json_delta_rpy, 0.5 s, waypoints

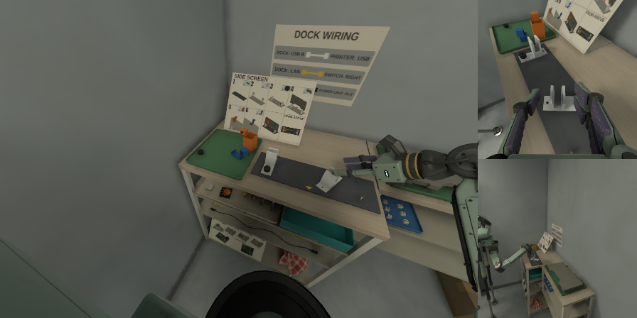R 709 -145 970, 38 65 -66, 86 -50 0, 59. Base. Head 23 42. Camera 233 33 1346, 68 29 -68, 39 -92 0

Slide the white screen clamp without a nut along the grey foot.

{"arm": {"position": {"x": 15.5, "y": 25.0, "z": -61.9}, "rotation": {"roll": -0.2, "pitch": 0.0, "yaw": 0.3}}, "base": {"forward": -0.1, "left": -0.2, "turn_left": 0.0}}
